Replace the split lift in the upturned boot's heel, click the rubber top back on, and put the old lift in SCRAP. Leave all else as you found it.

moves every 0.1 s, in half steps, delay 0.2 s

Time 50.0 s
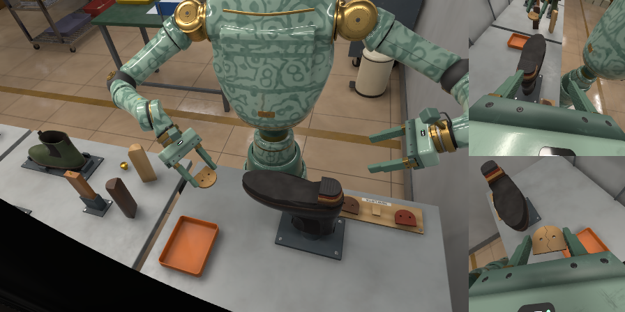C547 R461660372555570454434502425062e392632457 L568637370420554526531500595088e638625421

R456590459505526507500
R463590458505524507500 L502498502
R473590457504518504500
R481588458502512504500
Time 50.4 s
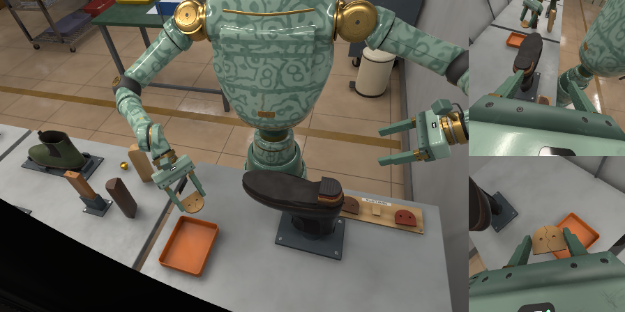C547 R449680365541575448421501439062e395637458 L573635372420554526531500595088e641622424

R488576464
R497560472
R502538480
R503522488
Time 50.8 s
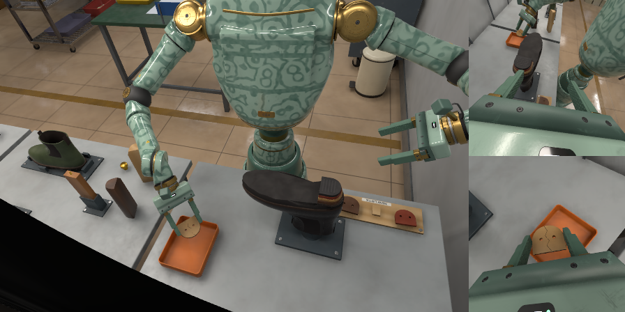C547 R444699356534577446415500447062e403644453 L573635372420554526531500595088e641622424

hold
R502502500
hold
hold
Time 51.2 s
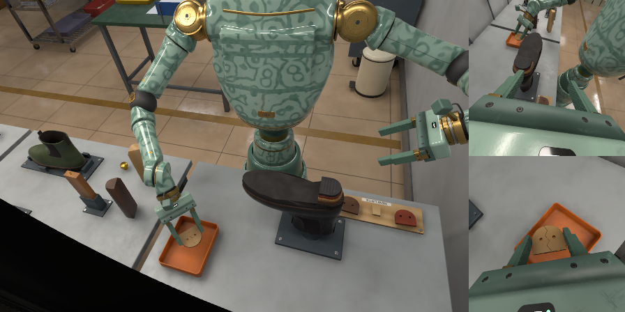C547 R444705353534577446415500447062e406647451 L573635372420554526531500595088e641622424

hold
R499508510
R496518518
R496532520
R496540514
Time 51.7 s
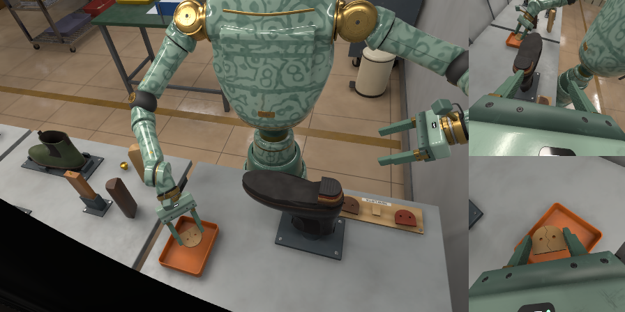C547 R444706354534577446415500447062e406647451 L573635372420554526531500595088e641622424

R499538508
R502532504
R500524502
R498514500500500500514
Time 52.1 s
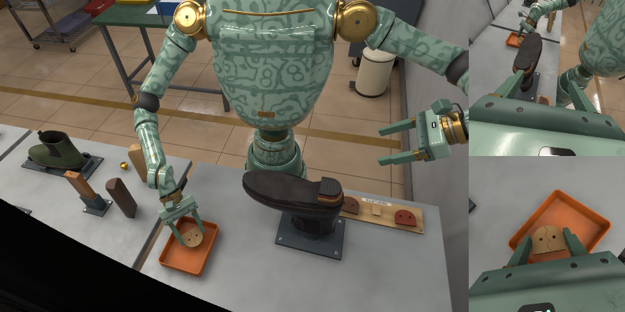C547 R443713357534577446415500447062e408650453 L573635372420554526531500595088e641622424

R500506500
hold
hold
hold
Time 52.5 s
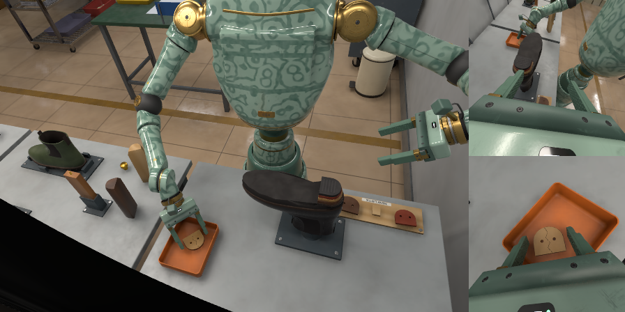C547 R443717357534577446415500447076e409651453 L573635372420554526531500595088e641622424

hold
R500486502
R500468502
R499444506
R499426512500500500503
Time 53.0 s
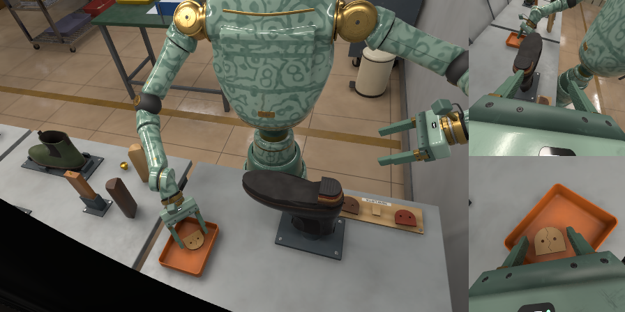C547 R444715357534577446415500447076e409651453 L573635372420554526531500595088e641622424

R500414520
R501410528500500500507
R500414534
R499420540500500498504
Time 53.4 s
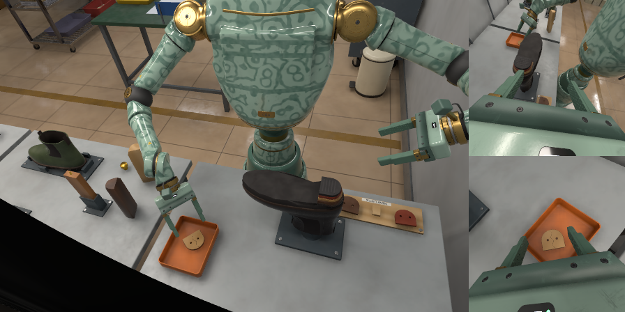C547 R444699360534577446415500447086e402645456 L573635372420554526531500595088e641622424

R501436540
R502452534
R501470524500500500500
R500482516
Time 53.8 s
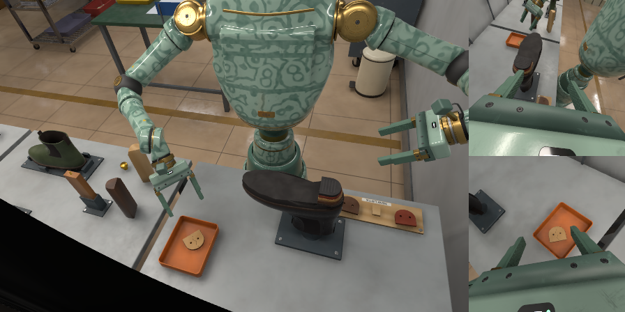C547 R444683368534577445415500447090e394638462 L573635372420554526531500595088e641622424

hold
hold
hold
hold
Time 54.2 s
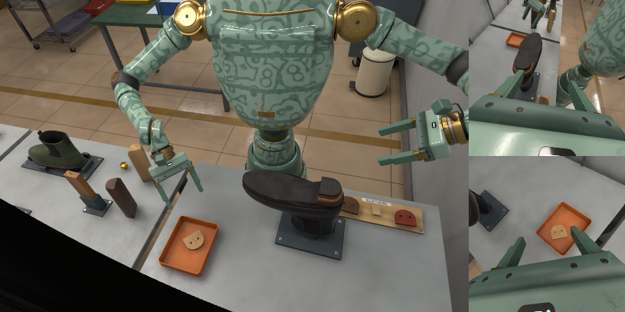C547 R444680371534577445415500447090e391636464 L573635372420554526531500595088e641622424

hold
hold
hold
hold
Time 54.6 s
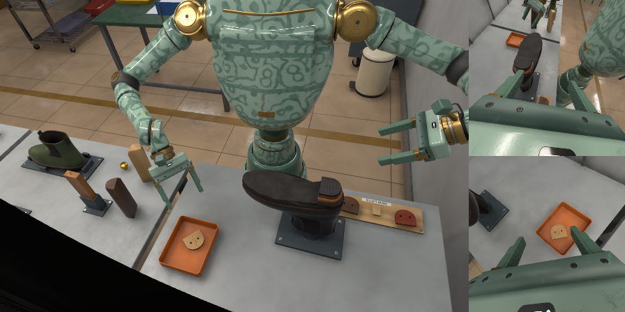C547 R444680371534577445415500447090e392636464 L573635372420554526531500595088e641622424

hold
hold
hold
hold
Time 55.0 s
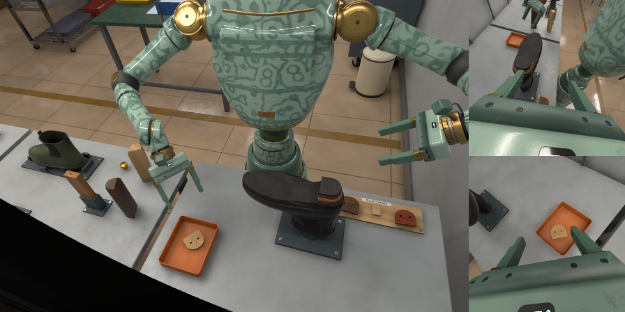C547 R444680371534577445415500447090e392636464 L573635372420554526531500595088e641622424

done
